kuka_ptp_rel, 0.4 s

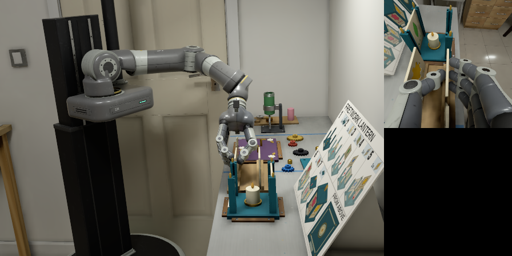R joints -77 93 -82 108 53 50 117, 648 25 92, 40 -63 -67, -84 -55 2, 2, tips 0 -16 176, 30 10 179, 0 10 179, -30 10 179. Torso joints 762. Base. Camera 1419 -973 568, -66 70 -28, 74 67 -7

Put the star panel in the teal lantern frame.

PTP_REL {A1 -0.16, A2 -1.42, A3 -1.26, A4 0.42, A5 -1.51, A6 0.78, A7 -0.80}
GRIP(0.0)
SET_thumb({thumb_x 0.0, thumb_y 18.2, thumb_z -10.3})
SET_index({index_x 0.0, index_y -11.1, index_z -3.7})
SET_middle({middle_x 0.0, middle_y -10.1, middle_z -4.2})
SET_ring({ring_x 0.0, ring_y -10.2, ring_z -4.5})
